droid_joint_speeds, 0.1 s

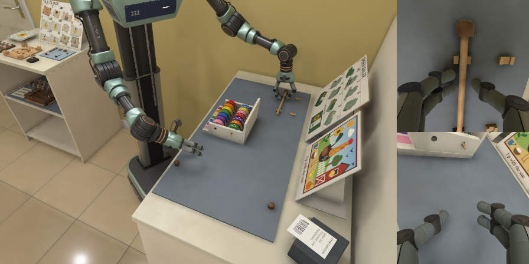R joints 14 2 69 53 -68 -31, 558 -80 56, 30 72 -62, 87 6 49, 41, tips 0 -29 145, 12 28 147, -12 29 147. L joints 10 38 67 35 -74 -163, 469 543 29, 12 7 -99, 85 50 14, 21, tips 0 20 145, 12 -19 146, -12 -19 146. Torso joints 907. Base. Camera 1164 -484 782, -62 43 -66, 57 82 0

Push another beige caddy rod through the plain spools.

[0.00, 0.00, 0.00, 0.00, 0.00, 0.00, 0.67, 0.000, 0.000, 0.000, 0.000, 0.000, 0.000, 0.000, 0.000, 0.000, -0.02, 0.00, 0.00, 0.00, 0.02, 0.00, 0.82, 0.000, -0.012, 0.010, 0.000, 0.014, 0.010, 0.000, 0.000, 0.000, 0.000, 0.000, 0.000, 0.00]
